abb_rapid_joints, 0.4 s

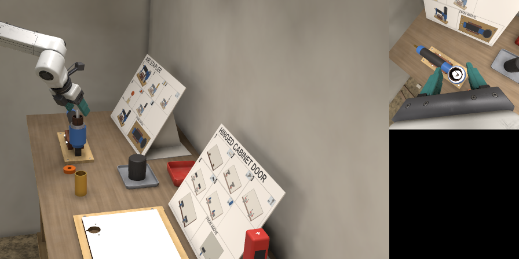R joints -89 81 108 111 -38 -62 107, 754 290 187, 49 34 -80, 57 -82 0, 58. Torso joints 560. Base. Camera 244 -1468 909, 44 81 -39, 89 -45 7
MoveAbsJ [-88.9,80.6,108.2,111.3,-38.4,-62.0,106.8], vmax, fine, tool0;
g_MoveTo 57.7;
Set_torso [560.2];
Set_base [0.0,0.0,0.0];

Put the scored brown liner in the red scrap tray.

MoveAbsJ [-88.4,77.7,110.7,108.8,-34.7,-60.2,106.0], vmax, fine, tool0;
g_MoveTo 17.7;
Set_base [0.0,-0.1,0.0];
